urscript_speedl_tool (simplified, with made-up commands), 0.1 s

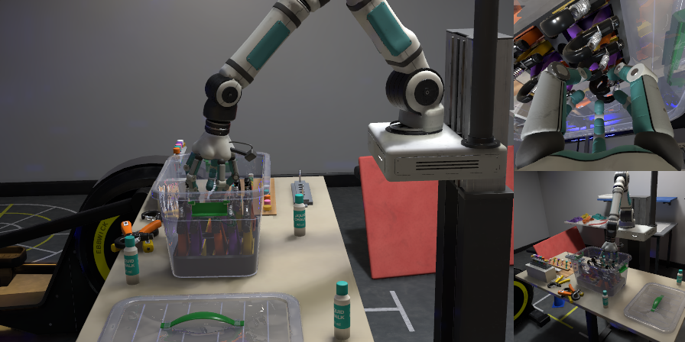R -138 520 1774, -20 98 6, -96 -18 -21, 51, tips 0 -34 146, 32 -10 147, 20 28 146, -20 27 147, -33 -10 146. Base. Camera 718, -1 26 97, 100 3 0

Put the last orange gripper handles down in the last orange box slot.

speedl(in_tool([-0.103, 0.127, -0.172, 0.02, 0.08, -0.62]), a=5)
rq_move(171)
set_thumb([0.000, 0.000, 0.000])
set_index([0.000, 0.000, 0.000])
set_middle([0.000, 0.000, 0.000])
set_ring([0.000, 0.000, 0.000])
set_little([0.000, 0.000, 0.000])
set_base([0.000, 0.000, 0.00])
